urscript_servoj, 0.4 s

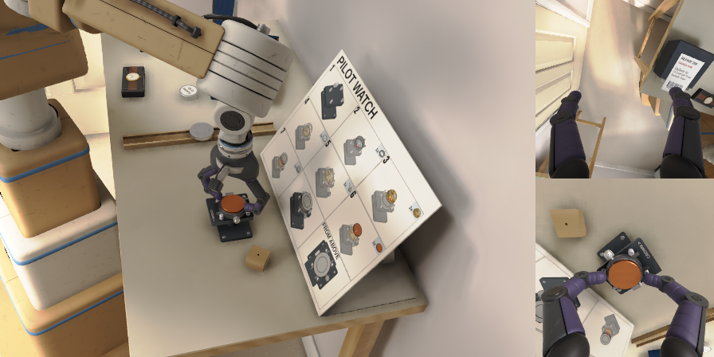R joints 82 67 -122 116 -54 -20 15, 248 -401 915, 0 0 -100, -48 88 0, 48, tips 0 -33 131, 0 32 130. L joints 109 44 -125 70 -74 20 -155, 445 449 1084, 0 0 -100, 0 -100 0, 126, tips 0 75 146, 0 -74 147. Torso joints 658. Base. Camera -158 -962 1693, 46 53 -71, 80 -59 8
servoj([1.4242, 1.1711, -2.1354, 2.0302, -0.9364, -0.3481, 0.2648]) # right
rq_move(158) # right
set_thumb([0.000, -0.033, 0.131]) # right
set_index([0.000, 0.032, 0.130]) # right
servoj([1.8995, 0.7697, -2.1803, 1.2261, -1.2894, 0.3449, -2.7078]) # left
rq_move(0) # left
set_thumb([0.000, 0.075, 0.146]) # left
set_index([0.000, -0.074, 0.147]) # left
set_torso([0.658])
set_base([0.000, 0.000, 0.0000])

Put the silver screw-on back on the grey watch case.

servoj([1.4877, 1.0494, -2.0896, 2.1103, -1.0583, -0.3315, 0.2582]) # right
rq_move(143) # right
set_thumb([0.000, -0.037, 0.135]) # right
set_index([0.000, 0.036, 0.136]) # right
servoj([1.8982, 0.7677, -2.1810, 1.2222, -1.2889, 0.3465, -2.7094]) # left
